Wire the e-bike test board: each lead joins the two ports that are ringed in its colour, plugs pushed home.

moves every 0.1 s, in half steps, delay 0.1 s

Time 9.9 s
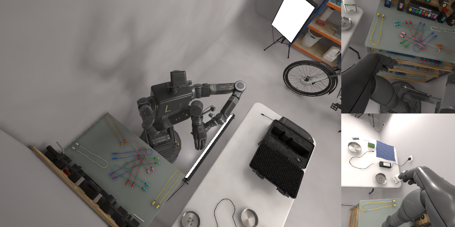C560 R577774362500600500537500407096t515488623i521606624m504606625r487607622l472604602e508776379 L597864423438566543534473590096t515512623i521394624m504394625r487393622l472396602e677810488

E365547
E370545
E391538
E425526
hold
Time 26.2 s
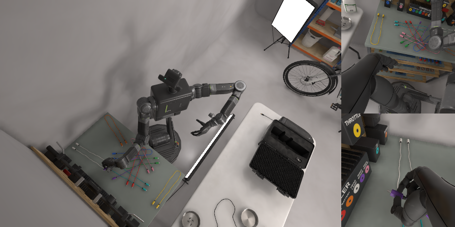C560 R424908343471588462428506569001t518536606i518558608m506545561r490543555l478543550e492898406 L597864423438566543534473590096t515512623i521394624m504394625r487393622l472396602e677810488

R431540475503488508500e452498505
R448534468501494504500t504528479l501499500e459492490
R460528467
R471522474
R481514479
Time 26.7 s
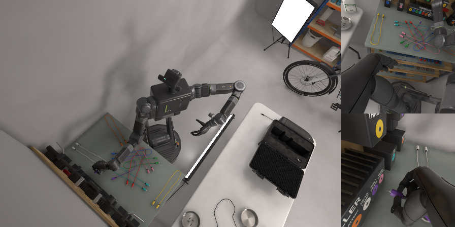C560 R408917337469587461421499562001t518536606i518559608m506545562r490543556l478542551e480898407 L597864423439566543534473590096t515512623i521394624m504394625r487393622l472396602e677810489

R489508488
R495502493
R499498498
hold
hold
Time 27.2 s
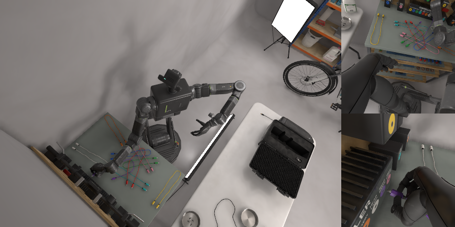C560 R405919334469587461421500562001t518536606i518559608m506545562r490543556l478542550e478896404 L597864423439566543534473590096t515512623i521394624m504394625r487393622l472396602e677810489

hold
Ri508471473
hold
R502500499
R501506494
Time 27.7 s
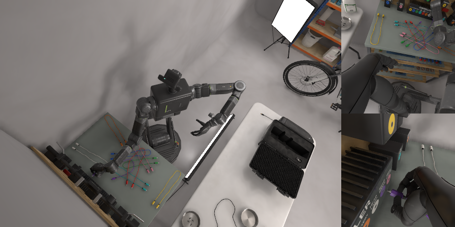C560 R405919334469587461421500562001t518536606i518559608m506545562r490543556l478542550e478896404 L597864423439566543534473590096t515512623i521394624m504394625r487393622l472396602e677810489

R500508493
R497504492
R495498493
R495498493
R495498493
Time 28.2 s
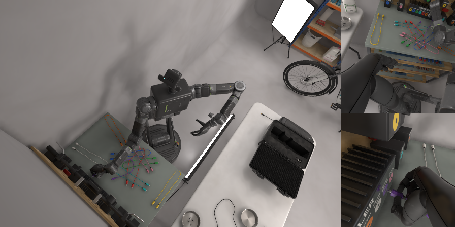C560 R404921333469587461421500562001t518536606i518559608m506545562r490543556l478542550e478895403 L597864423439566543534473590096t515512623i521394624m504394625r487393622l472396602e677810489

R497498495
R495498496
R495498493500500500500t503527480i508471472
hold
hold
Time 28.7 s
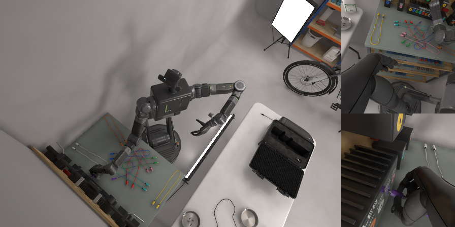C560 R404921332469587461421500562000t518537606i518559608m506545562r490543556l478542550e477894402 L597864423439566543534473590096t515512623i521394624m504394625r487393622l472396602e677810489

R495498496
hold
hold
R497492495495502503500
R495490493490504507500
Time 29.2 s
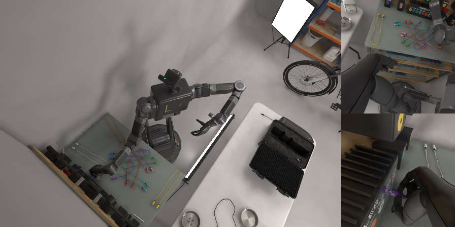C560 R404921332469587461421500562000t518537606i518560608m506545562r490543556l478542550e477894402 L597864423439566543534473590096t515512623i521394624m504394625r487393622l472396602e677810489

R495488489491506509500
R493488483495506506500
R492486481497506502500t506525481i508469471
R491486480498504501500
R489486481498504501500t507524483
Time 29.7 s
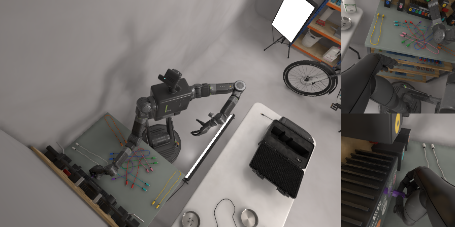C560 R403920330464584459425500566000t514539605i518561608m506545562r490543556l478542550e478894401 L597864424439566543534474590096t515512623i521394624m504394625r487393622l472396602e677810489

R489488481t508525479i508469474
R492488481
R492488481
hold
hold
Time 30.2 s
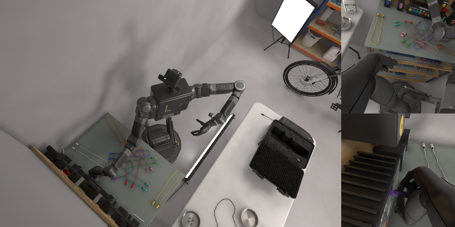C560 R402919328463584460426500568000t513540604i518562609m506545562r490543556l478542550e477892398 L597864424439566543534474590096t515512623i521394624m504394625r487393622l472396602e677810489

hold
R499494496t505513491i504481489
R500496500t500499500i500499500
R501498502498500501500i500501500
R503500500t500499500i500502500
R504502502t500498500i500502500
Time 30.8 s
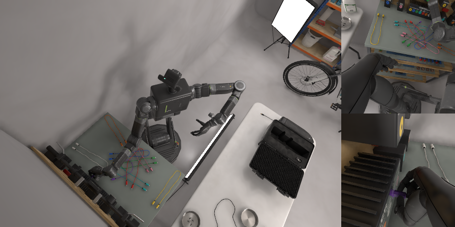C560 R402919328462583459426500567001t513538604i518563609m506545562r490543556l478542550e477892399 L597864423439566543534473590096t515512623i521394624m504394625r487393622l472396602e677810489

R506500505t500497500i500503500
R510494510t499496500i499504500
R512488516t500497500i499504499
R517482527t501496501i500501500m500499502r500499502l500499501
R523480535t503496501i500497499m500499506r500498504l500499503
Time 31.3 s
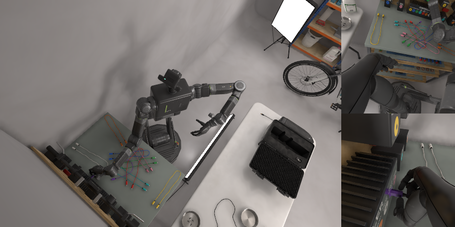C560 R404918330462583459426500568007t512535604i517568609m506545562r490543556l478542550e479894400 L597864423439566543534473590096t515512623i521394624m504394625r487393622l472396602e677810489

R526478543t504496502m500500507r500497505l501498506
R525480541m500500506r500499506
R514488527m500500505l500499502
Rt501499501i500499500m500499505r500501503l500500502
R500498500m500500502r500500502
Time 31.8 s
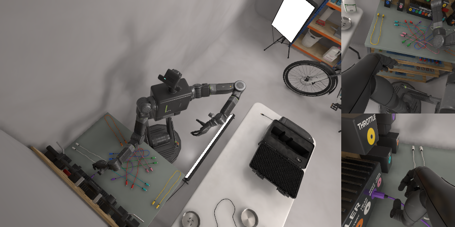C560 R409914339463583459426500567010t516530606i517565608m506544570r490541563l478539556e484898407 L597864423439566543534473590096t515512623i521394624m504394625r487393622l472396602e677810488

Rm500500502r500500502
Rt501500500m500500501l501500502
Rr500499501
hold
Rl500500501
R500496500
hold
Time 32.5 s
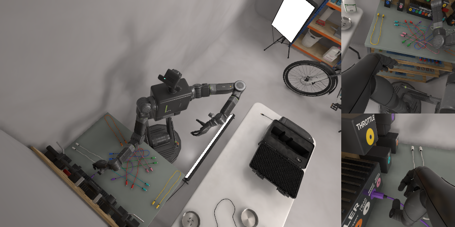C560 R409914339462583459426500568010t518529606i517565608m506544574r490540566l479539559e484898407 L597864423439566543534473590096t515512623i521394624m504394625r487393622l472396602e677810489

hold
hold
R502484516
R503468535500504500500
R489462557499514498500e495506513
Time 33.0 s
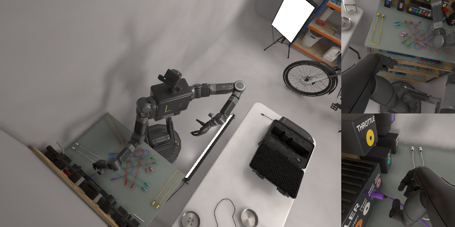C560 R409913340462583459426500568010t518529606i517565608m506544574r490540566l479539560e484898408 L597864423439566543534473590096t515512623i521394624m504394625r487393622l472396602e677810489

R471464570499528498500e486500505
R451470576498540497500e477492492
R438480576495548496500e472484478
R428488575495554496500e463480472
R425494573495556496500e460474467
